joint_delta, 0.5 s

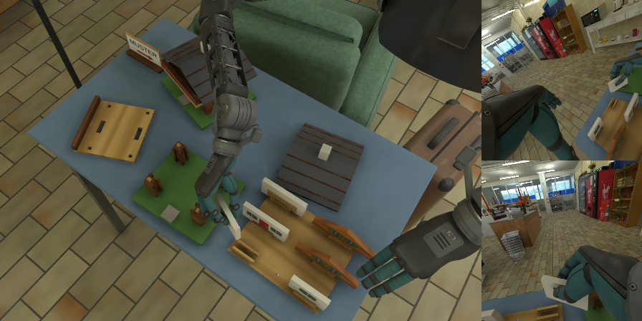R joints 67 63 -79 110 41 -40 102, 615 -203 130, 26 61 -75, 92 -38 0, 9, tips 16 34 125, 21 57 126, 4 58 125, -12 55 123. L joints 68 33 -43 104 59 -90 28, 577 103 307, 3 -8 -100, -90 44 -6, 96, tips 15 12 123, 21 -106 124, 4 -106 125, -13 -107 122. Torso joints 327. Base. Camera 878 12 960, -41 -28 -87, -58 82 1

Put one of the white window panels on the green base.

R472585537580381359723491t500507498i500496499m500500500r500498499 B500500500
